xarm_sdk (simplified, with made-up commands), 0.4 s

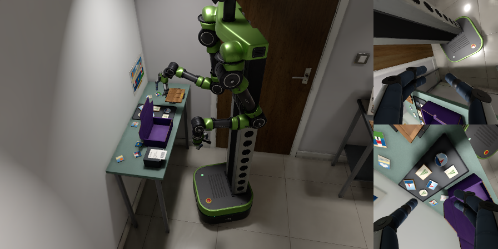R 421 -375 1068, 29 11 -95, -55 83 -7, 71, tips 0 -45 146, 12 43 147, -12 43 147. L 199 152 1022, -36 -49 -80, 54 59 -60, 36, tips 0 27 146, 12 -26 147, -12 -26 147. Base. Camera 438 1363 2364, -8 -72 -69, -99 16 -4
right.set_servo_cartesian([420.5, -374.8, 1067.9, -175.5, 17.3, -145.1])
right.set_gripper_position(476)
right.move_thumb(0.0, -44.6, 145.6)
right.move_index(11.5, 43.1, 146.8)
right.move_middle(-11.5, 43.1, 146.8)
left.set_servo_cartesian([198.5, 152.4, 1021.9, -142.8, 3.0, 139.9])
left.set_gripper_position(241)
left.move_thumb(0.0, 27.2, 145.7)
left.move_index(11.5, -25.7, 146.8)
left.move_middle(-11.5, -25.7, 146.8)
base.move(0.0, 0.0, 0.0)

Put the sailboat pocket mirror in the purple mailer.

right.set_servo_cartesian([391.2, -380.4, 987.8, -180.9, 1.3, -145.9])
right.move_thumb(0.0, -44.9, 145.6)
right.move_index(11.5, 42.8, 146.8)
right.move_middle(-11.5, 42.8, 146.8)
left.set_servo_cartesian([198.8, 152.3, 1021.8, -142.7, 3.0, 139.9])
left.set_gripper_position(245)
left.move_thumb(0.0, 27.5, 145.8)
left.move_index(11.5, -26.2, 147.2)
left.move_middle(-11.5, -26.2, 147.2)
base.move(0.0, 0.1, 0.0)
